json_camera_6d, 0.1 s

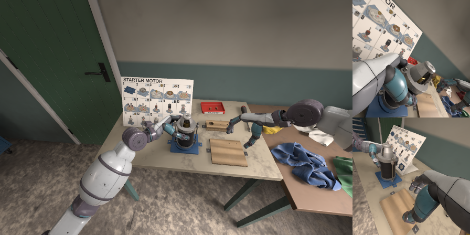R 293 93 613, -27 80 54, -48 -60 64, 76, tips 21 9 153, 34 106 155, 9 106 155. L 50 57 648, 95 27 17, -3 63 -78, 79, tips 13 -10 153, 32 -107 155, 8 -110 155. Base. Camera 611, 0 -73 -69
{"right": {"position": [0.293, 0.093, 0.613], "rotation": [-0.835, 0.086, -0.544, -0.480, -0.597, 0.643], "gripper": 0.076, "thumb": [0.021, 0.009, 0.153], "index": [0.034, 0.106, 0.155], "middle": [0.009, 0.106, 0.155]}, "left": {"position": [0.050, 0.057, 0.648], "rotation": [0.316, -0.734, -0.602, -0.032, 0.626, -0.780], "gripper": 0.079, "thumb": [0.013, -0.010, 0.153], "index": [0.032, -0.107, 0.155], "middle": [0.008, -0.110, 0.155]}, "base": [0.000, 0.000, 0.000]}

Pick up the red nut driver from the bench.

{"right": {"position": [0.294, 0.093, 0.613], "rotation": [-0.835, 0.086, -0.544, -0.480, -0.597, 0.642], "gripper": 0.076, "thumb": [0.021, 0.009, 0.153], "index": [0.034, 0.106, 0.155], "middle": [0.009, 0.106, 0.155]}, "left": {"position": [0.052, 0.058, 0.648], "rotation": [0.320, -0.733, -0.600, -0.032, 0.625, -0.780], "gripper": 0.079, "thumb": [0.013, -0.010, 0.153], "index": [0.033, -0.107, 0.155], "middle": [0.008, -0.111, 0.155]}, "base": [0.000, 0.000, 0.000]}
